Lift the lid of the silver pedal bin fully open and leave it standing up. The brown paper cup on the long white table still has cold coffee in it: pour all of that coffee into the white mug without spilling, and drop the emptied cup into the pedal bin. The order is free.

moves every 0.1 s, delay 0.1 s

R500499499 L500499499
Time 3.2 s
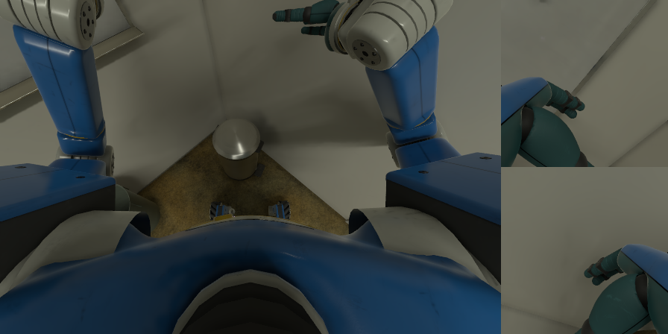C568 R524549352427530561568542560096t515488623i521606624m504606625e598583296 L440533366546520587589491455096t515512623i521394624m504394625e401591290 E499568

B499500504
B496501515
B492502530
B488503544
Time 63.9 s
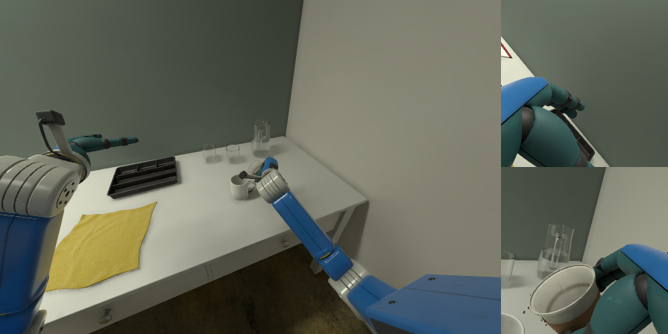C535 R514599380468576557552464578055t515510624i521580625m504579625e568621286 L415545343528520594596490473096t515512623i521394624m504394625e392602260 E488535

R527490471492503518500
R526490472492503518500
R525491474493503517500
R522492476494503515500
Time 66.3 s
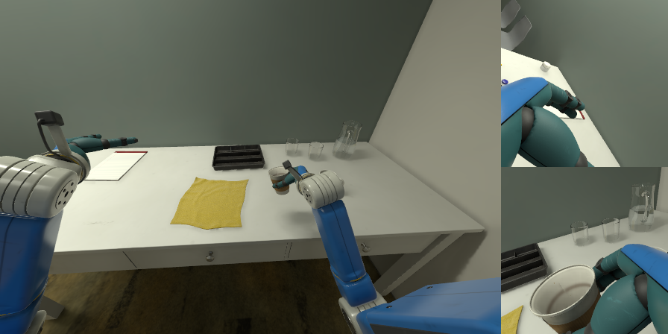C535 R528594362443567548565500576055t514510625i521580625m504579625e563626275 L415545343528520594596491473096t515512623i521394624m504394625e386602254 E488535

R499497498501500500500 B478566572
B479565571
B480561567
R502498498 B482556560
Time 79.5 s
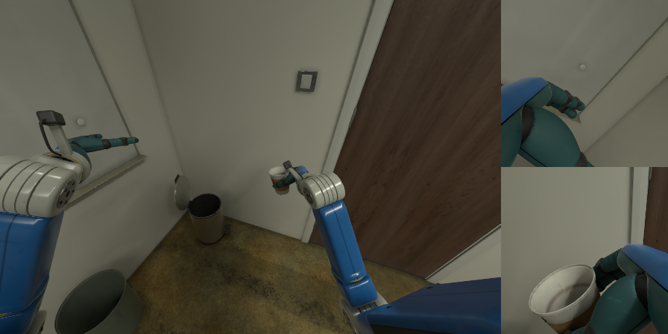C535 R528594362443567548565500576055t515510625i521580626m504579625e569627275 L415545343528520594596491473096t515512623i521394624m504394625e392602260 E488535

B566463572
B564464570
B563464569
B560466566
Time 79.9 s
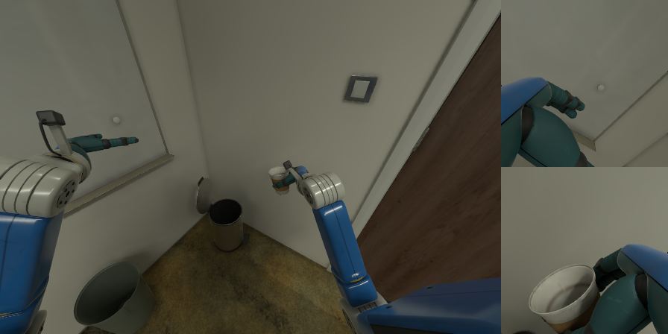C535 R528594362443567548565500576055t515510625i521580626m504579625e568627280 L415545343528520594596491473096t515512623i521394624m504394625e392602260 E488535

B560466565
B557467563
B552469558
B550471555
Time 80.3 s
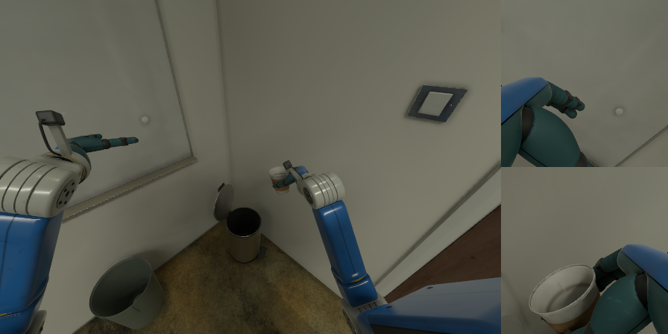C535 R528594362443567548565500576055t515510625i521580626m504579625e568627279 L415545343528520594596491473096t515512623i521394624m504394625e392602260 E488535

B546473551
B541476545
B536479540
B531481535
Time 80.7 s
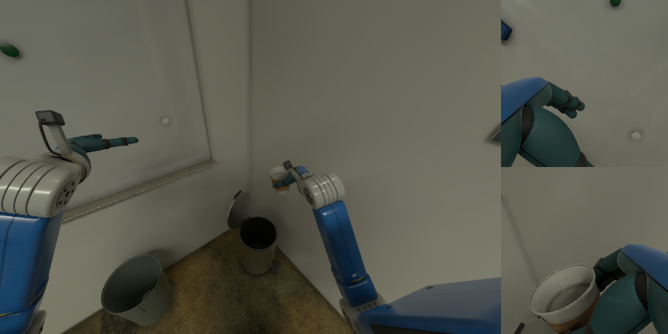C535 R528594362443567548565500576055t515510625i521580626m504579625e568627277 L415545343528520594596491473096t515512623i521394624m504394625e391602260 E488535

B526484530
B522486524
B516490518
B511493513
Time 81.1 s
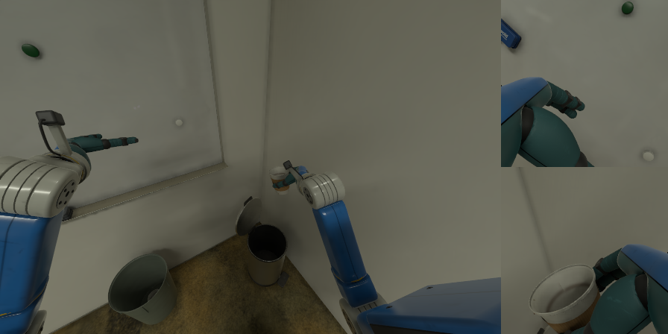C535 R528594362443567548565500576055t515510625i521580626m504579625e569627276 L415545343528520594596491473096t515512623i521394624m504394625e392602260 E488535

B506496507
hold
hold
hold
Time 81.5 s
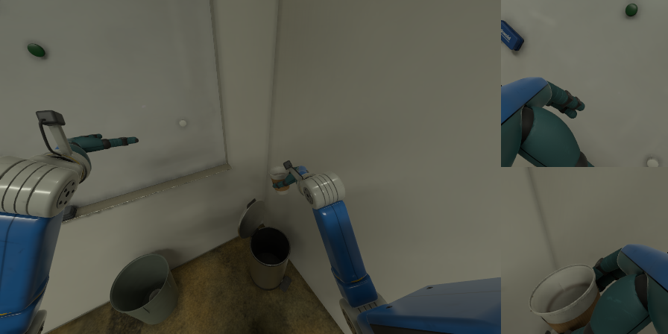C535 R529594362443567548565500576055t515510625i521580626m504579625e569627275 L415545343528520594596491473096t515512623i521394624m504394625e392602260 E488535

hold
hold
hold
hold
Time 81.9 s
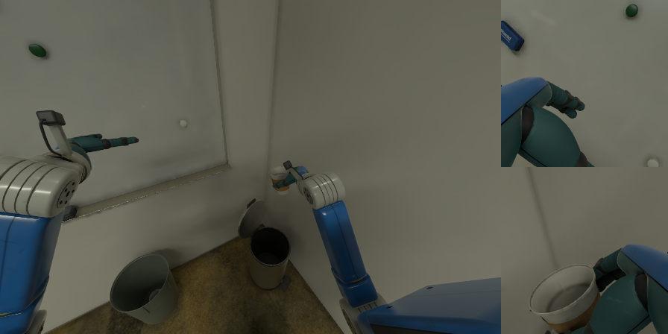C535 R529594362443567548565500576055t515510625i521580626m504579625e569627275 L415545343528520594596490473096t515512623i521394624m504394625e392602260 E488535

R500499499
R500502499e500504500 L500502499e500504500
R500508499e500510500 L500508499e500510500
R501516499e500517501 L501516499e500517500
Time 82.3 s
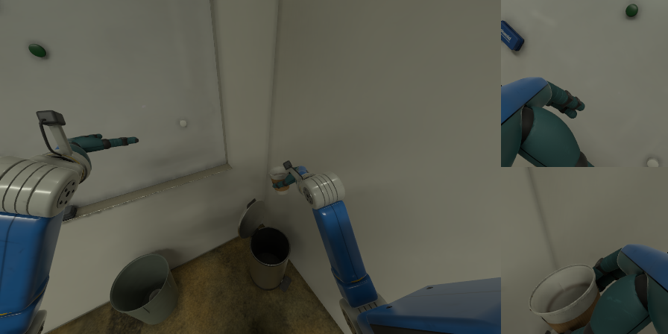C535 R529594362443567548565500576055t515510625i521580626m504579625e569627275 L415545343528520594596491473096t515512623i521394624m504394625e392603260 E488535

R501521499e500522500 L501521499e500523500
R501527499e500525497 L501527499e501527497
R500528499e500526496 L500528499e501528496
R500526499e500525498 L500526499e501527498
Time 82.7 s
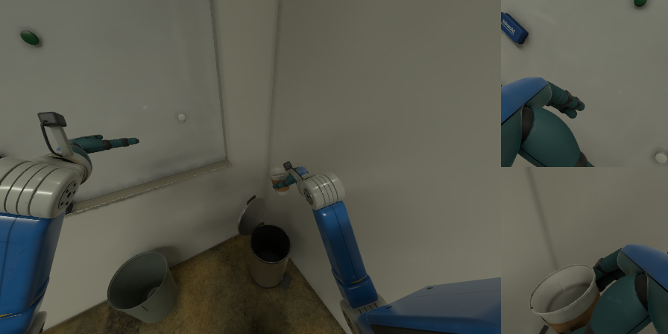C535 R529595362443567548565500576055t515510625i521580626m504579625e569628274 L415546343528520594596490473096t515512623i521394624m504394625e392605259 E488535

R500522499e500524501 L500522499e500524500
R501521500e500523501 L500521499e500523501
R501522500e500523500 L501522499e500523500
R500522499e500523500 L501522499e501523500
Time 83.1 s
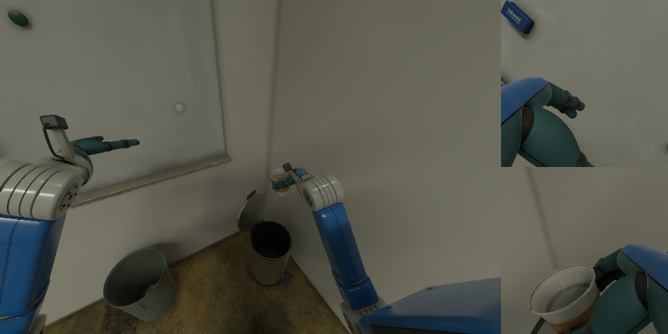C535 R529596363443567548565500576055t515510625i521580626m504579625e569627274 L415546343528520594596490473096t515512623i521394624m504394625e392604259 E488535

R500522499e500523500 L501522499e500523500
R500521499e499523501 L500521499e500523500
R501521499e500523501 L500521499e500523500
R500521499e500523501 L500521499e500523501
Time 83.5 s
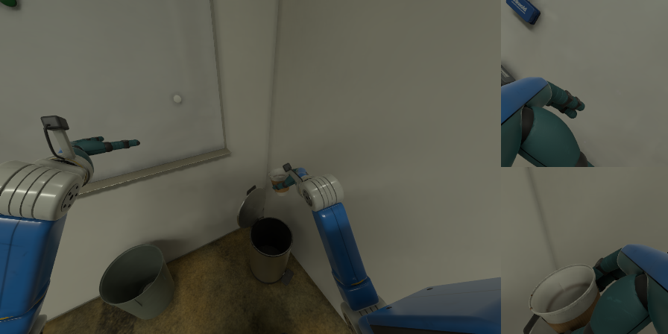C535 R529596363443567548565500576055t515510625i521580626m504579625e569628274 L415547343528520594596491473096t515512623i521394624m504394625e392605259 E488535

R500522499e500523501 L500522499e500523500
R500521499e499523501 L500521499e500523501
R501518499e499522503 L500518499e500521503
R501512499e499518506 L501512499e499515505
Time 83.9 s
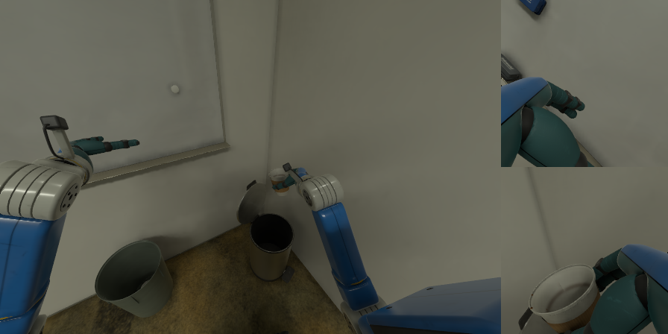C535 R529595362443567548565500576055t515510625i521580626m504579625e569627274 L415546343528520594596490473096t515512623i521394624m504394625e392603259 E488535

L501505499e499508504
hold
R500499499
hold
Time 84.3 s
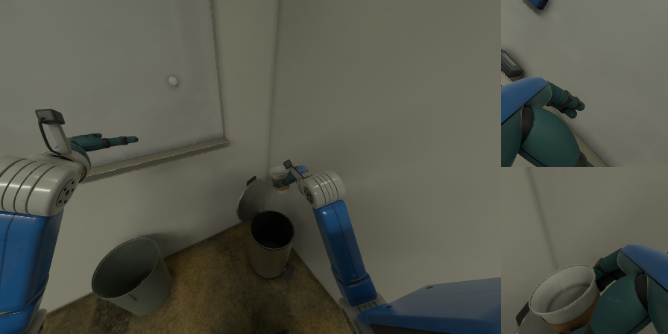C535 R529593362443567548565500576055t515510625i521580626m504579625e569626275 L415544343528520594596490473096t515512623i521394624m504394625e392602260 E488535

hold
hold
R501510502499501499500
R501523505498503498500
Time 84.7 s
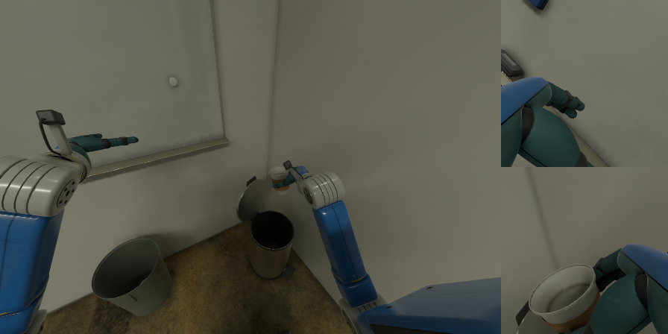C535 R529594362443567548565500576055t515510625i521580626m504579625e569627275 L415545343528520594596490473096t515512623i521394624m504394625e392602260 E488535

R501538509497504497500
R501547511496505496500
R501555512495506496500t502509500m499498500e499507482
R501557511495506496500e498506484
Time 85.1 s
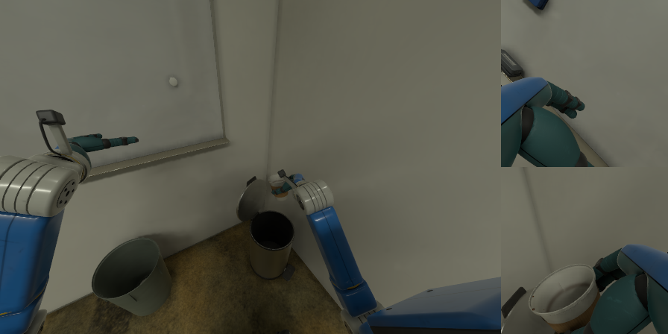C535 R529613367450572548570501571055t515510625i521580626m504579625e568630268 L415545343528520594596490473096t515512623i521394624m504394625e392602260 E488535

R502558511495506495500e496505487
R502558511495507495500e493504491
R502557511495507495500e492503494
R501558511495507496500t500508499e490502497
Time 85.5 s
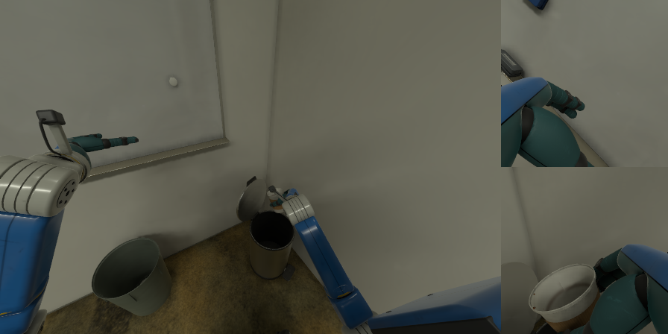C535 R530633371458578547575501566055t516510625i521580626m503579626e566631264 L415545343528520594596490473096t515512623i521394624m504394625e392602260 E488535

R502558511495506495500e494500503
R501557510495506495500e499497509
R502556509495506495500e498497512
R501555509495506496500e492497512
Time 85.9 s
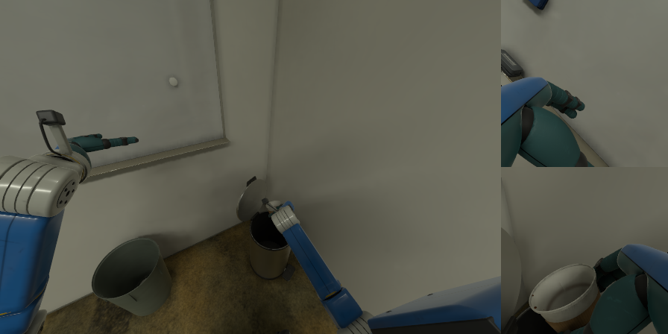C535 R531657375467584544581500559055t516510624i521580626m503579626e565631266 L415545343528520594596490473096t515512623i521394624m504394625e392602260 E488535

R500551509497504498500e490498511
R500548508498503499500e494496513
R500545508t499508500e498495515
R500543508e495494516
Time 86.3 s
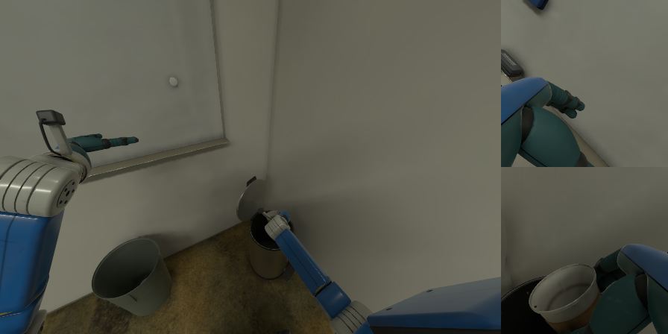C535 R531677379472587542584500555055t516510624i521580626m503579626e562630271 L415545343528520594596490473096t515512623i521394624m504394625e392602260 E488535

R499540507
R498534506e491494515
R499524504e496494514
R501513503e500495511
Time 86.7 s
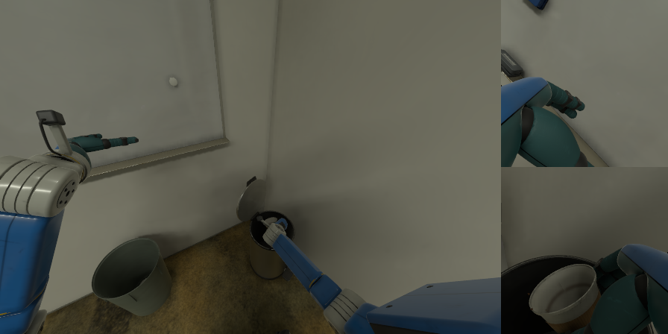C535 R531694382472587542584500555055t515510625i521580626m503579626e560627277 L415545343528520594596490473096t515512623i521394624m504394625e392602260 E488535

R501506500e500497506
hold
hold
hold
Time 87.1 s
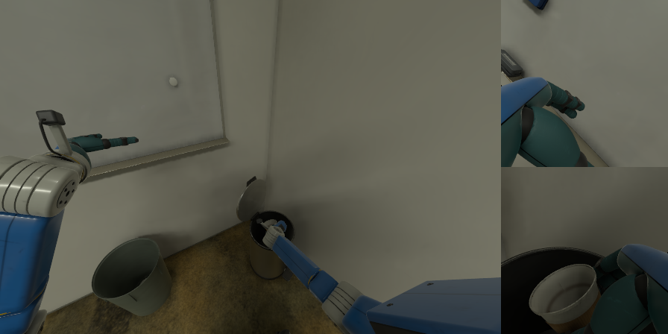C535 R531696382472586542584500555055t515510625i521580626m503579626e560627278 L415545343528520594596490473096t515512623i521394624m504394625e392602260 E488535

Rt500504500i500497500m500499500
Rt499500500i500499500m500499500
Rt500498500i500502500m500502500
Rt500496500i500504500m500505500
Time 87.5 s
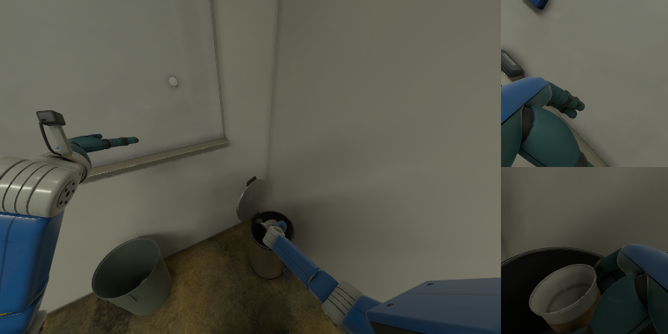C535 R531696382472587542584500555057t514508625i521581626m503579626e560627278 L415545343528520594596490473096t515512623i521394624m504394625e392602260 E488535

R500498500t501490500i500512500m500514500
Rt501490500i500512500m500513500
Rt500493500i500508500
Rt500500499
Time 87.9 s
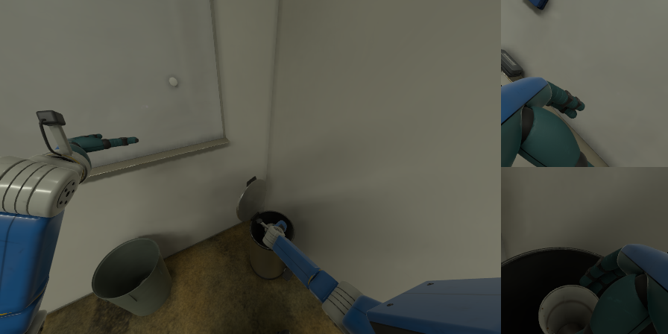C535 R531696382472587542584500555079t515499625i521593626m503592626e560627278 L415545343528520594596490473096t515512623i521394624m504394625e392602260 E488535

Rt500502500m501500500
Rt500502500i500499500
hold
hold
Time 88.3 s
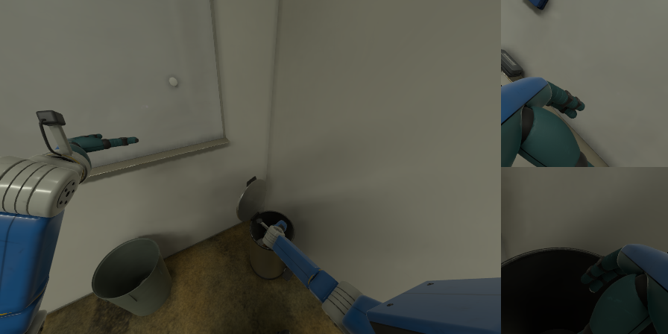C535 R531696382472587542584500555078t515500624i521593626m504593626e560627278 L415545343528520594596490473096t515512623i521394624m504394625e392602260 E488535

hold
hold
R500499500
hold
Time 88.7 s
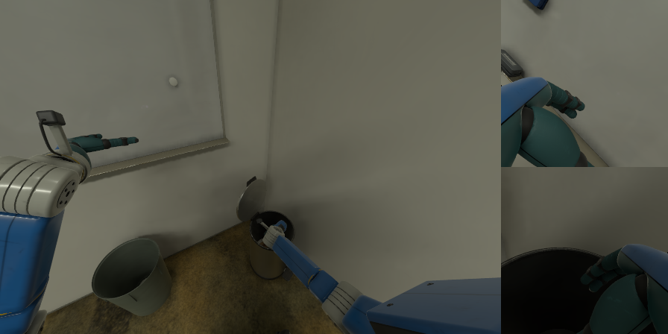C535 R531696382472587542584500555078t515500624i521593626m504593626e560627278 L415545343528520594596490473096t515512623i521394624m504394625e392602260 E488535

hold
hold
hold
R500488497t500497500i500503500m500503500
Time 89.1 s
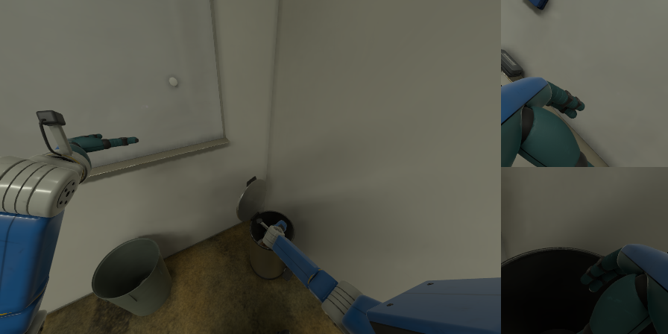C535 R531696382472587542584500555078t515500624i521593626m504593626e559627278 L415545343528520594596490473096t515512623i521394624m504394625e392602260 E488535

R501476495t500488498i500510499m500513499
R502462492
R502453490t500492499i500508499
R502447487501500500500i500504499m500503500e519503487
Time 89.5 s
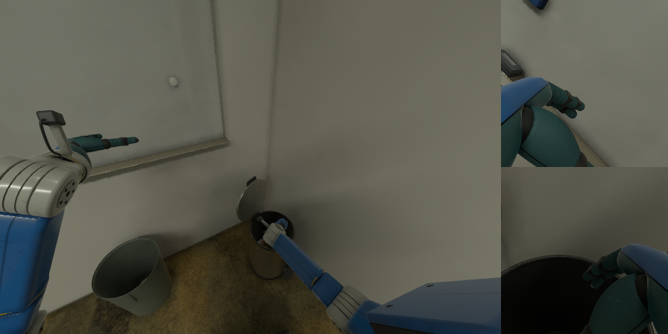C535 R531686380472586542584500555096t515490623i521603625m504605625e564628274 L415545343528520594596490473096t515512623i521394624m504394625e392602260 E488535

R503446484502500501500e520502486
R504447479504499503500e520503482
R505448475506499504500e519504477
R505449472507500505500e519504475
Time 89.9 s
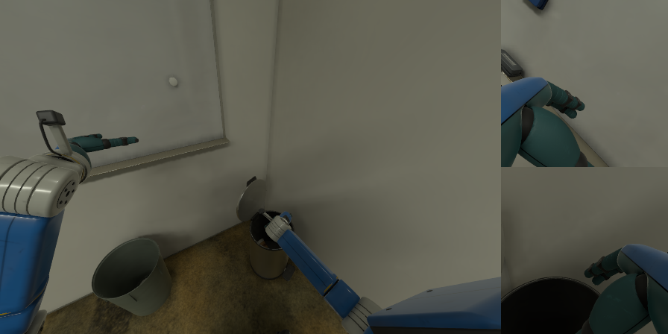C535 R532665373470584545583500555096t515488623i521606624m504607625e572629266 L415545343528520594596490473096t515512623i521394624m504394625e392602260 E488535

R505450472508500505500
R505455473508500505500
R505461477507500504500
R503472484505500503500
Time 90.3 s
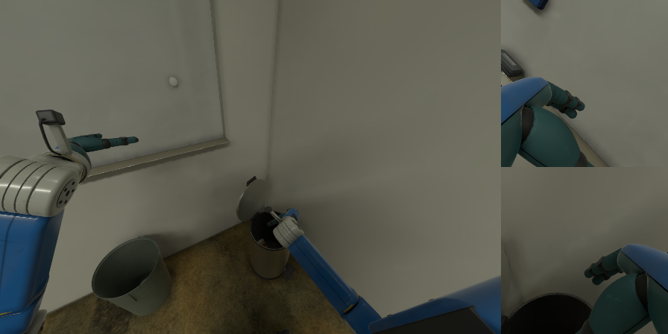C535 R534647363465577553583500555096t515488623i521606624m504607625e578630257 L415545343528520594596490473096t515512623i521394624m504394625e392602260 E488535

R501483490
R500492495501500501500
hold
hold
